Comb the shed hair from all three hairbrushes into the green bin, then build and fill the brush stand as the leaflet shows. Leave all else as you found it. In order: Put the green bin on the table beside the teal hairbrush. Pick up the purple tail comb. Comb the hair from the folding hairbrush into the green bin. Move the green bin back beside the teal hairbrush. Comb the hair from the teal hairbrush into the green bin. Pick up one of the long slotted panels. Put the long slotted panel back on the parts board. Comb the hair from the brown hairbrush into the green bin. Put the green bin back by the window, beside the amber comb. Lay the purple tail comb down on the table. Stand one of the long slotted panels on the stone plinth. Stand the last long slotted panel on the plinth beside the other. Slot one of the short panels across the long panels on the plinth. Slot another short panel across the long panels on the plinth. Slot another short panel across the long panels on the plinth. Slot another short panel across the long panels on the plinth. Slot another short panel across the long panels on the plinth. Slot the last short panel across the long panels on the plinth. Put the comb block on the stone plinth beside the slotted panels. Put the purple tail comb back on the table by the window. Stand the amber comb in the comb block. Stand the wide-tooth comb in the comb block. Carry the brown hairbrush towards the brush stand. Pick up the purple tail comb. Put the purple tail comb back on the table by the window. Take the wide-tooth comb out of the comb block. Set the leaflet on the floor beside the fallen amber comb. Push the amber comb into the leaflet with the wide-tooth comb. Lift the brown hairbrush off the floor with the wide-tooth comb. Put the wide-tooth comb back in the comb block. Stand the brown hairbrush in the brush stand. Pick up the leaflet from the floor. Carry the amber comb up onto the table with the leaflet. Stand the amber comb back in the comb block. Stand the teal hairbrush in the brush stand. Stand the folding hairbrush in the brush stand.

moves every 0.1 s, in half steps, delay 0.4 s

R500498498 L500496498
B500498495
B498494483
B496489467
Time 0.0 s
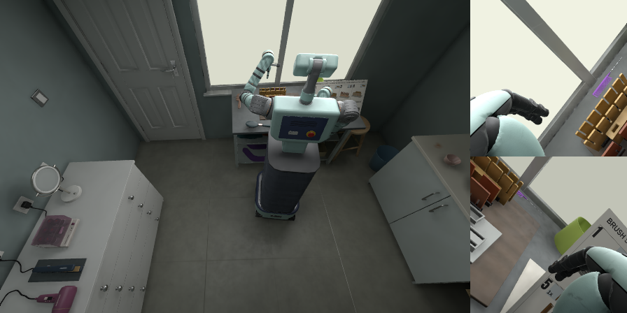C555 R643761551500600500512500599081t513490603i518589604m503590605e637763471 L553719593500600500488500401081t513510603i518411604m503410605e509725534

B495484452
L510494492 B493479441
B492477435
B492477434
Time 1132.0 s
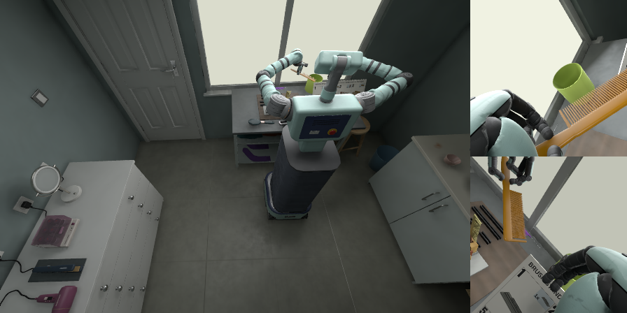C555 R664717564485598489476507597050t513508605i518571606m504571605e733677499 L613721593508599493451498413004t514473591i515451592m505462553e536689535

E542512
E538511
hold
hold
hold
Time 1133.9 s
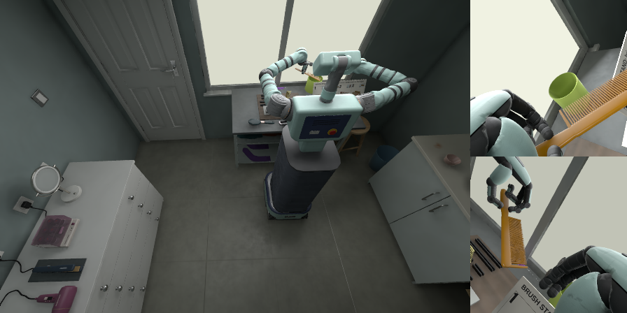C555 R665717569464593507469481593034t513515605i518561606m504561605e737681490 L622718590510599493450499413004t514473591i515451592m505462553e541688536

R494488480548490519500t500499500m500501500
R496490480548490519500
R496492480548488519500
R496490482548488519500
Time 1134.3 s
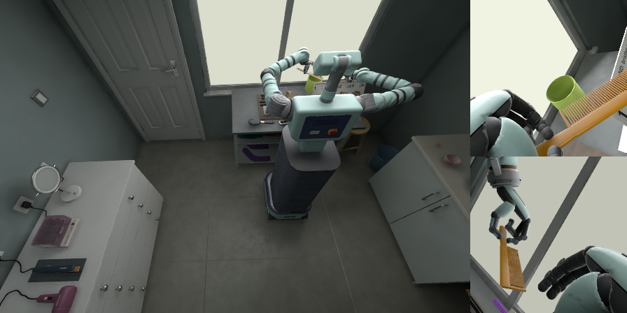C555 R665715568448579531466447578028t513519604i518559605m503560605e741683480 L624717589511599492450499413004t514473591i515451592m505462553e543687536

R494490482548488519500
R494492482548488519500
R496498486548488521500
R496506490546488521500
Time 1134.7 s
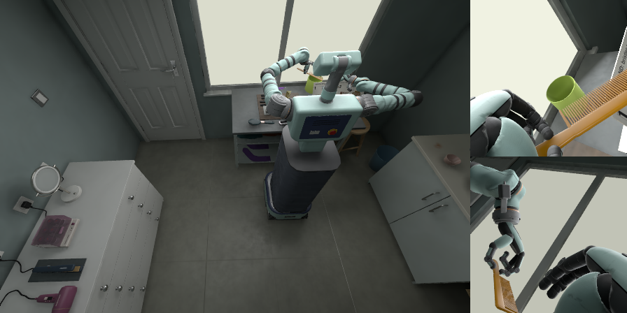C555 R665712565435556551470419551030t513518604i518561606m504561605e742690474 L624717589511599492450499413004t514473591i515451592m505462553e543687536

R494524498544488525500
R494540508540488527500
R492554514534490527500
R490556516530490526500
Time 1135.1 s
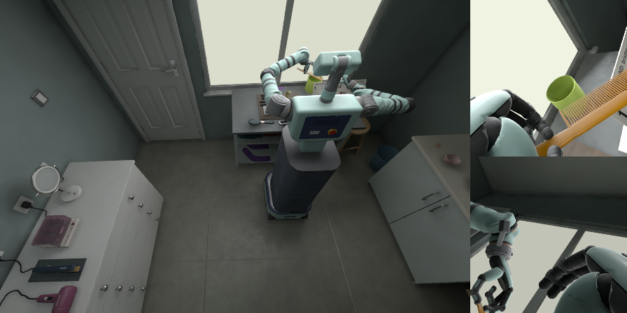C555 R664711562424525560481403516030t513518604i518561606m504561605e741702474 L624717589511599492450499413004t514473591i515451592m505462553e543687536

R492542514522492520500
R494526508512494512500
R496510500
R498500498
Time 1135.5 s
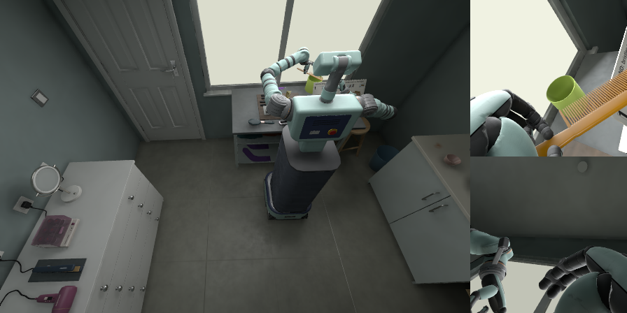C555 R663720564418492556501401487030t513518604i518561606m504561605e731722481 L624717589510599492450499413004t514473591i515451592m505462553e543687536

R498496498500500500500
R498496498
hold
hold
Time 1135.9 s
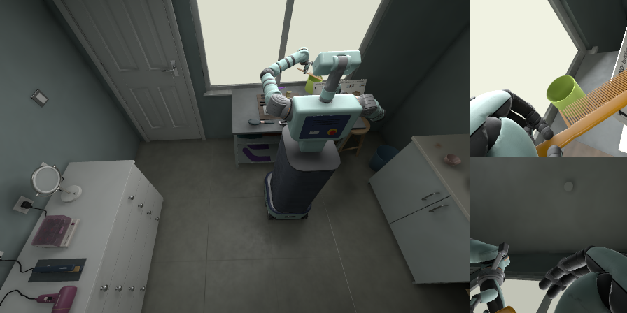C555 R663725566417481552509403479030t513518604i518561606m504561605e722732487 L624717589511599492450499413004t514473591i515451592m505462553e543687536

hold
R496496498
R494496498 L494498496
hold
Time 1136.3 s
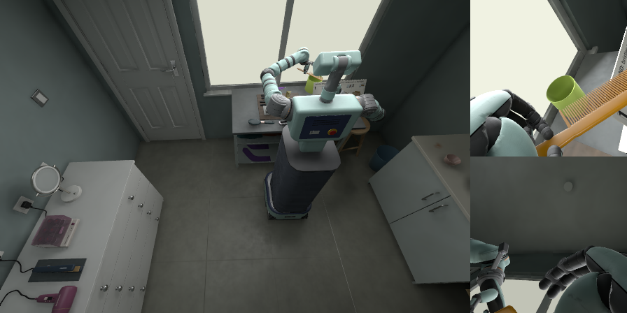C555 R663725566417481552509403479030t513518604i518561606m504561605e722732487 L624717589511599492450499413004t514473591i515451592m505462553e543687536

hold
L496496498
hold
R496496498
R490494502496500502500
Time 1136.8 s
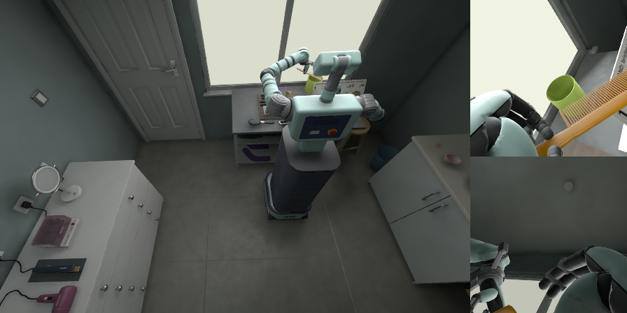C555 R662725566417481552509403479030t513518604i518561606m504561605e722732487 L624718589511599492450499414004t514473591i515451592m505462553e543687536

R480492508492498504500
R470490512490498504500
R464490515490500504500
R464490517494500504500
R468490517
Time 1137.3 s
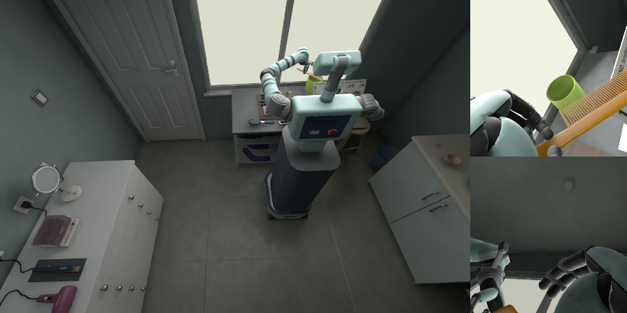C555 R661725567417481552510403480030t513518604i518561606m504561605e722732487 L623718589511599492450499413004t514473591i515451592m505462553e543687536

R470490516498500500500
R474490514
R480492508e490496518
R488494504e494496514
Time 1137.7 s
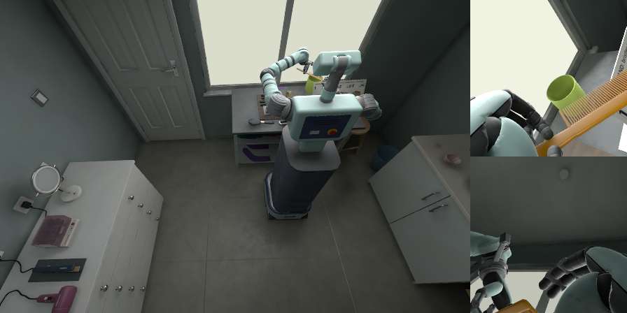C555 R654723571417481553513402486030t513518604i518561606m504561605e718734490 L623718589511599492450499413004t514473591i515451592m505462553e543687536

R494496500
hold
hold
Rt500501500i500498500m500499500
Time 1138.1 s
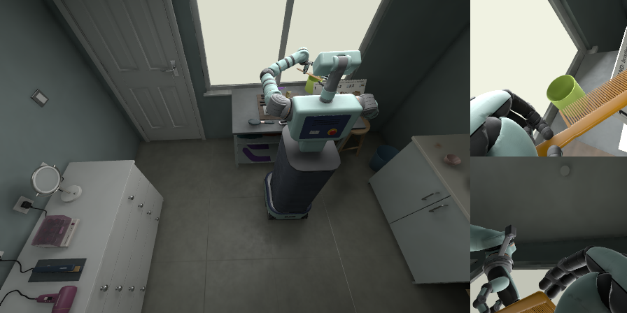C555 R649722574417482553514402487030t513518604i518561606m504561605e715734494 L623717589511599492450499413004t514473591i515451592m505462553e543687536

Rt500505500i500494500m500495500
hold
Rt500505500i500494500m500495500
Rt500504500i500494500m500495500
Rt500504500i500494500m500495500
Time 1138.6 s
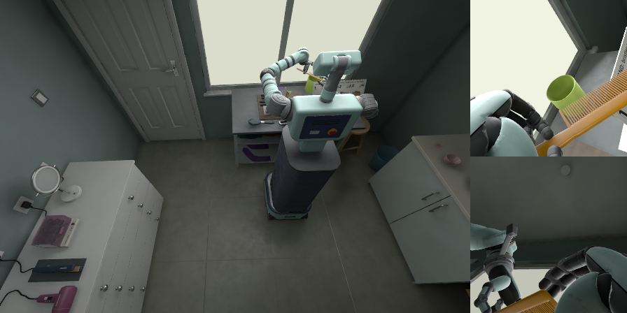C555 R649722574417482553514402487029t513519604i518560606m504560605e715734495 L623718589511599492450499413004t514473591i515451592m505462553e543687536

Rt500504500i500494500m500495500
Rt500504500i500494500m500495500
Rt500504500i500494500m500495500
Rt500504500i500494499m500495500
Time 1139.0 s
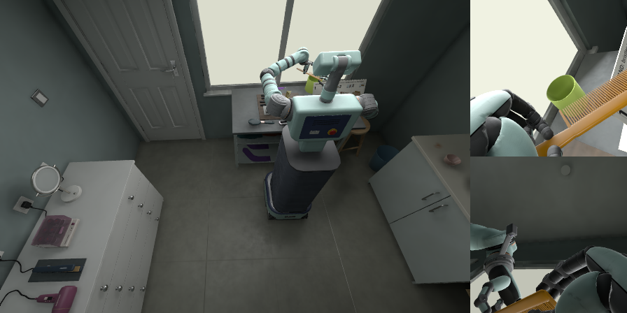C555 R649722574417482553514402487016t513524604i518552606m504554605e715734495 L623718589511599492450499413004t514473591i515451592m505462553e543687536

Rt500504500m500494500
Rt500505500m500495500
Rt500503499i499497499m500500499
Rt501507497i499494498m500500498
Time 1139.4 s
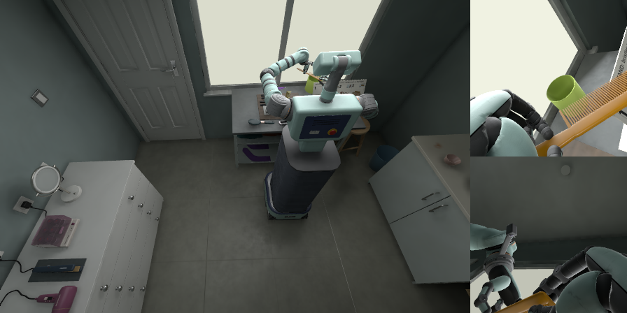C555 R649722574417482553514402487005t513529604i518545606m504548606e715734495 L623718589511599492450499413004t514473591i515451592m505462553e543687536

Rt501510496i499492497m500498498
hold
Rt501510497i499492497m500497499
hold
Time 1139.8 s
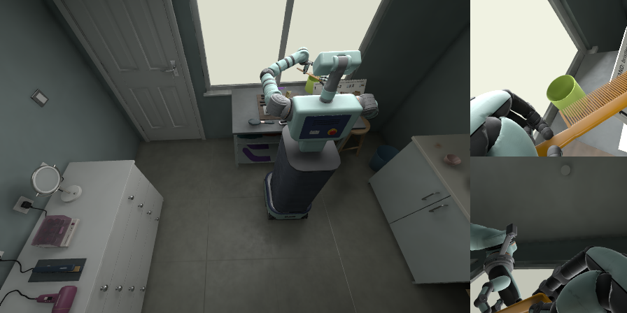C555 R649722574417482553514402487001t513531605i518544606m504544606e715734495 L623718589511599492450499413004t514473591i515451592m505462553e543687536

hold
Rm500498499
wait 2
Lt501496498i501504498
Lt500499500i500501500
Lt500501500i500499500
Lt500502500i500498500
Lt500503500i500497500
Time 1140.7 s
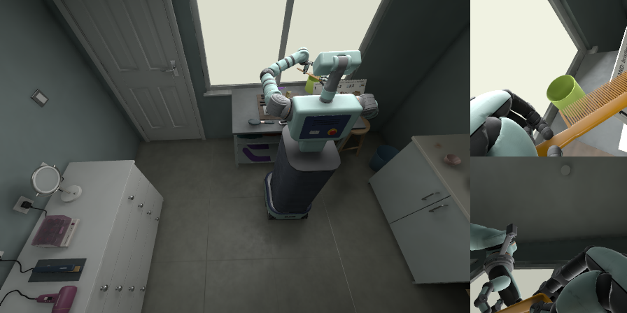C555 R649722574417482553514402487000t513532604i517543606m504544605e715734495 L623718589511599492450499413004t514473591i515451592m505462553e543687536

Lt500503500i500496500
Lt500507500i499491500m500501504
Lt500507501i499491500m500500505
Lt500505500m500500505
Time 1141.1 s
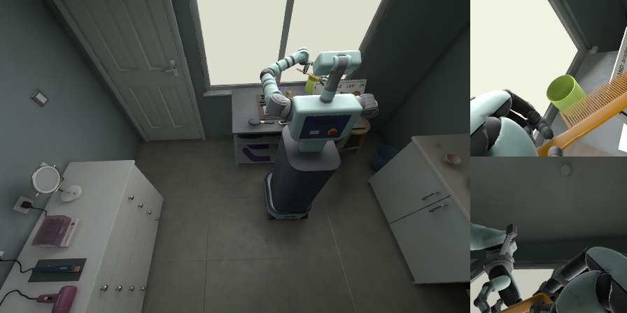C555 R649722574417482553514402487000t513532604i517543605m504544605e715734495 L623718589511599492450499413006t514474591i515450592m505462553e543687536

Lt500502499m500500505
Lm500501504
Lm500501503
hold
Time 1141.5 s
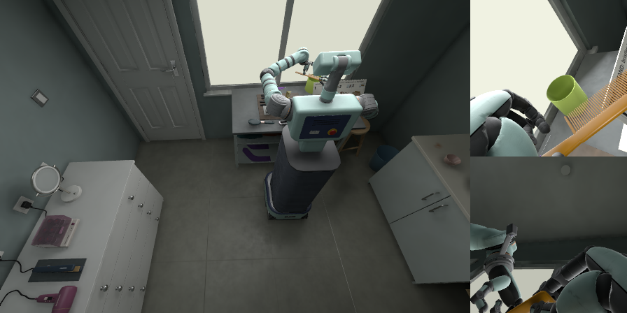C555 R649722574417482553513402487000t513532604i517543606m503544605e715734495 L623717589511599492450499413017t514481591i515441592m505462557e543687536

hold
hold
hold
L498496498
L498490498
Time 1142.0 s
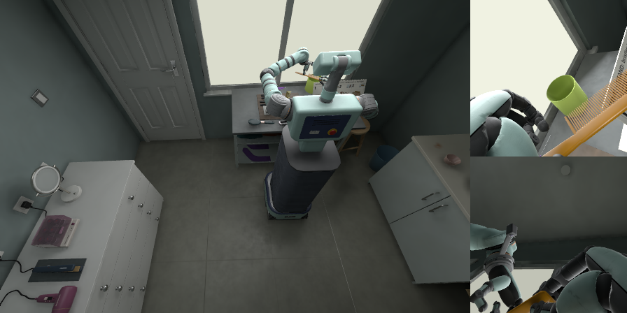C555 R649722574417482553513402487000t513532604i517543606m503544605e715734495 L623718589511599492450499413018t514482590i514439592m505463562e543687536

L496482498
L494468500
L494456500
L492448500
Rt500510497i500492497m500499500 L492448500
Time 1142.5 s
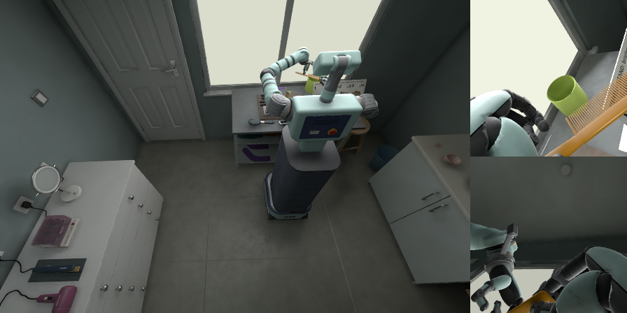C555 R649722574417482553513402487000t513532604i517543606m503544605e715734495 L623717589511599492450499413018t514482590i514439592m505463562e543687536

L494458500
L496470500
Rm500497499
L496494498
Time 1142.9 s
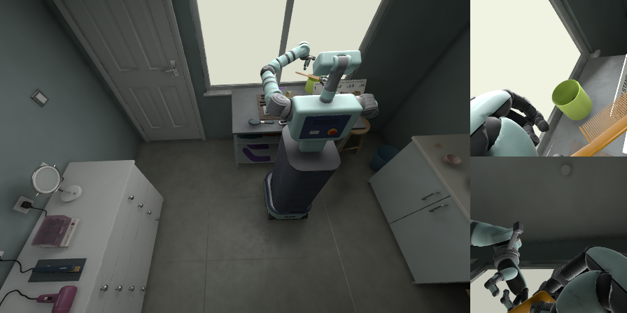C555 R649722574417482553514402487000t513532604i517543606m503544605e715734495 L622707590511599492450499414018t514482590i514439592m505463562e543682536

hold
hold
L484494498
L466490497
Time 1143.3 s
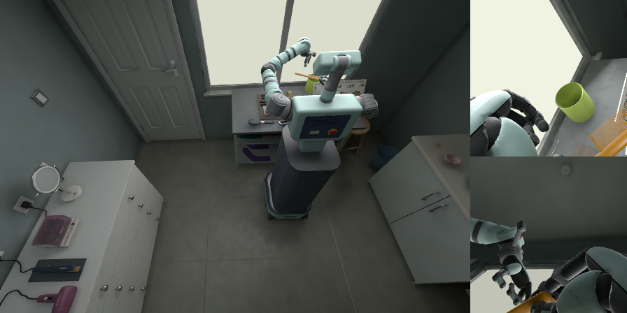C555 R649722574417482553514402487000t512532604i519542606m503546606e715734495 L622703590511599492450499414018t514482590i514439592m505463562e544678536

Rt502509496m500496498 L442484495
L420480495
L404482490500498500500
R496496498 L398492484500496502500
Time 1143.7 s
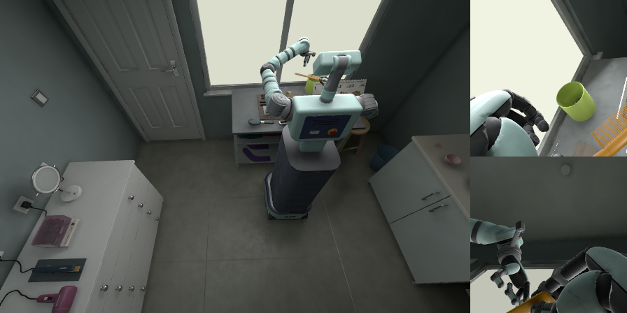C555 R649722574417482553514402487000t512532604i519542606m503545606e715734495 L620702590510599492450499413018t514482590i514439592m505463562e543678536

R492494500496500496500 L394504476502494504500
R488492502492498492500 L392516470502492504500
R480486506486496484500 L390522468500490506500
R470482508478496478500 L391524466500488506500
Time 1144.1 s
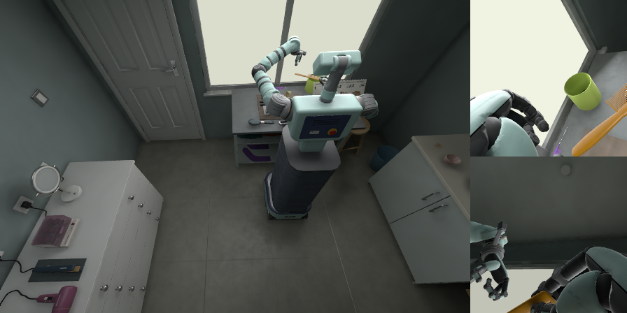C555 R649722574417482553513402487000t512532604i518542605m503545606e715734495 L602699589511599493451499413018t514482590i514439592m505463562e529678534

R466480509474496474500 L391524466500488506500
R464480511474494470500 L389524466500488506500
R464480513472494470500 L391524466502490504500
R464478513472496470500 L391526466502490504500
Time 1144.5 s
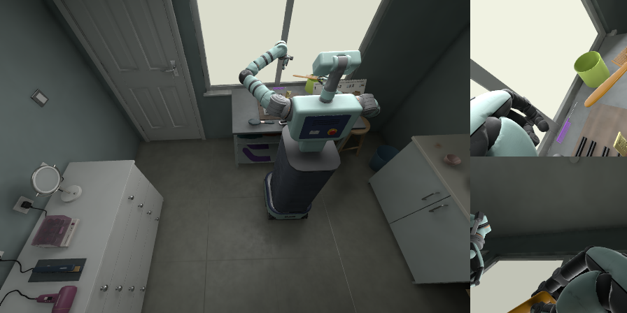C555 R645721576415494552505400496000t512532604i518542605m503545605e717731495 L579703583508600496457500410018t514482590i514439592m505463562e509680525

R462476515472498470500 L391526466500488506500
R462474521472500472500 L393524466500488506500
R465470533472506476500 L398522468502490506500
R467464547472514476500 L408520473502490504500
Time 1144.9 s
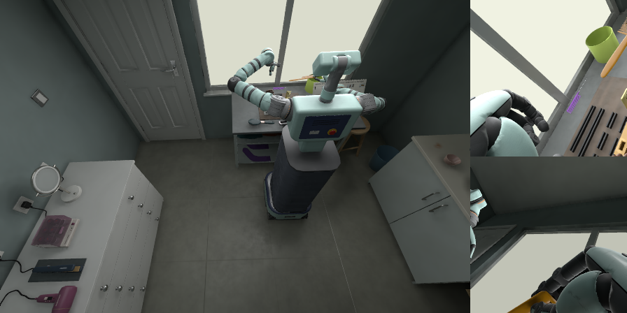C555 R637718579415523547483403516000t512532604i518542605m503545605e723721499 L555709576505600499465500406018t514482590i514439592m505463562e492682510

R467460557474518476500 L434514479500492504500
R467458561474522478500 L460506487
R467458565474524480500 L484502494
R467458565474524480500 L496498496
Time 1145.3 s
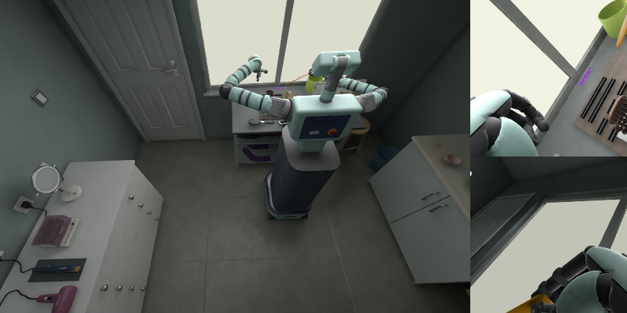C555 R629714585423548541465413536000t512532604i519542605m503545605e723708507 L532715570501600500473501404018t514482590i514439592m505463562e480679491

R465458563474524478500
R463460555474526478500t503509497m501497498
R455472535476528480500
R448490513480530482500
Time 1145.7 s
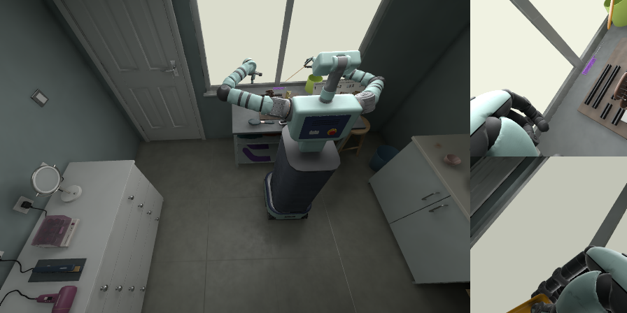C555 R622707597436566541460427555000t512532604i519542605m503545605e715697519 L524717568500600500475500403018t514482590i514439592m505463562e477677483

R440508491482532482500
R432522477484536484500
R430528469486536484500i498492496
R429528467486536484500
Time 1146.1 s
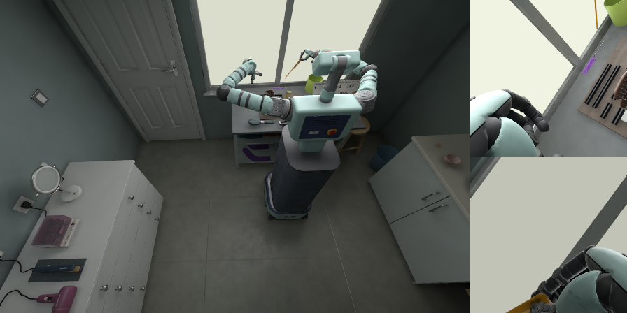C555 R613702609457583536463448577000t512532604i519542605m504545605e701683530 L524717568500600500475500403018t514482590i514439592m505463562e477676483

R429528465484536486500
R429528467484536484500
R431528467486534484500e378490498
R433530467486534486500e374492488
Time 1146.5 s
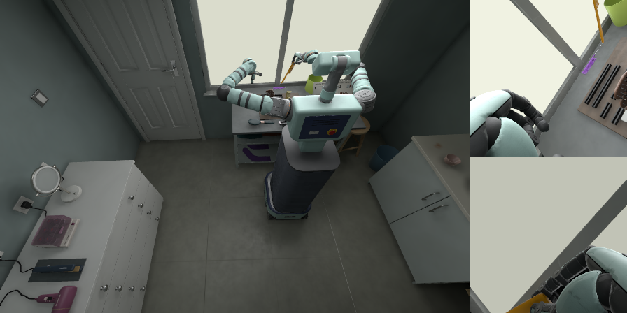C555 R599707605477592533479462590000t513532604i518542605m504544605e684683536 L524717568500600500475500403018t514482590i514439592m505463562e477676483

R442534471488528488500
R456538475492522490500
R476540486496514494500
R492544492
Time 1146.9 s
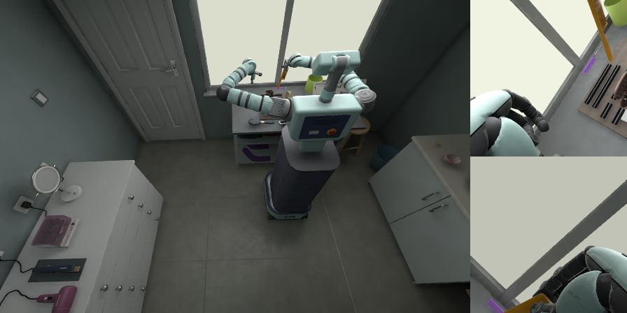C555 R584715598496597525500475597000t512532604i517543605m504544605e660681538 L524717568500600500475500403018t514482590i514439592m505463562e477676483

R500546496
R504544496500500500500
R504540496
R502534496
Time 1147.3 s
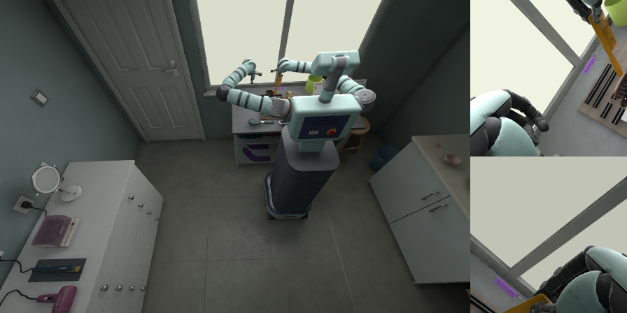C555 R576724594505598520512480597000t512532604i517543605m504544605e642683534 L524717568500600500475500403018t514482590i514439592m505463562e477677483

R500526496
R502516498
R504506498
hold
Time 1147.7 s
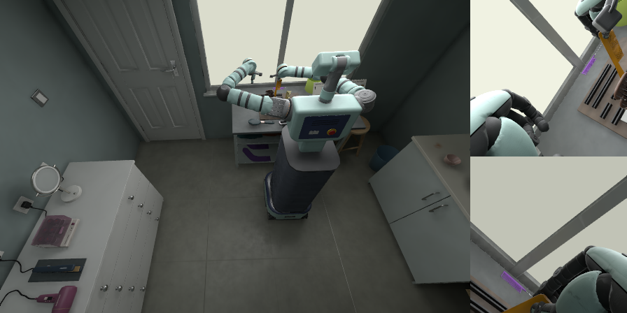C555 R576734594505598519512480597000t512532604i517543605m504544605e640689534 L524717568500600500475500403018t514482590i514439592m505463562e477677483

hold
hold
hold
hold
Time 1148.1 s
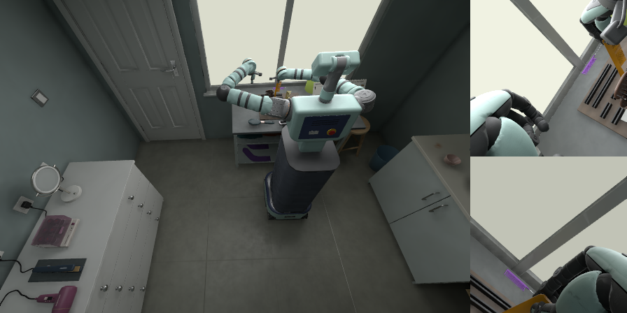C555 R576738594505598520512480597000t512532604i517543605m504544605e640691533 L524717568500600500475500403018t514482590i514439592m505463562e477677483

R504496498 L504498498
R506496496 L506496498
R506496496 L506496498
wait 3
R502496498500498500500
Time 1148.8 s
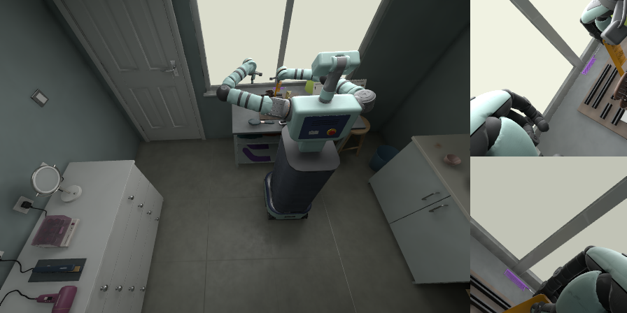C555 R576738594505598520512480597000t512532604i517543605m504544605e640691533 L524717568500600500475500403018t514482590i514439592m505463562e477677484

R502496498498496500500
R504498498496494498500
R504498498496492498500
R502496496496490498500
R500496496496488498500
